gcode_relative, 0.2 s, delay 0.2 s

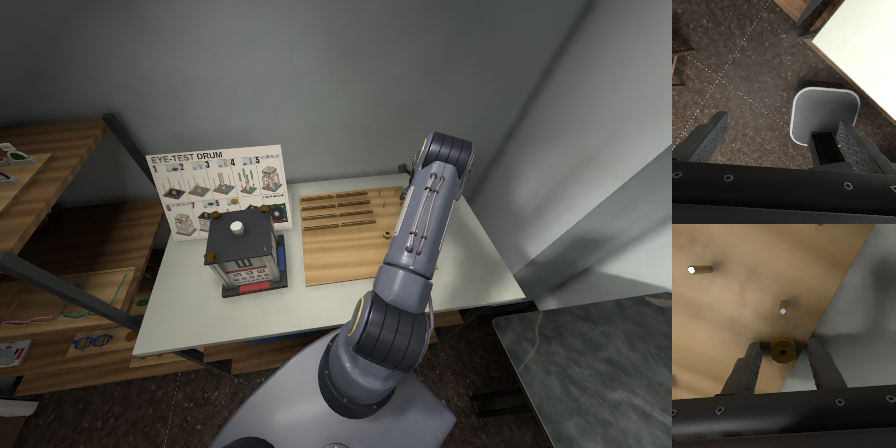R 315 -695 866, 0 0 -100, -8 -100 0, 46. L 423 330 1175, 0 0 -100, 0 -100 0, 110. Base. Head -42 52. Camera 28 -52 1601, 46 -41 -79, -67 -74 0

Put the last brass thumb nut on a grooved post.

T1 G91 G1 X0.0 Y0.6 Z0.3 A0.0 B0.0 C0.0 S14.3
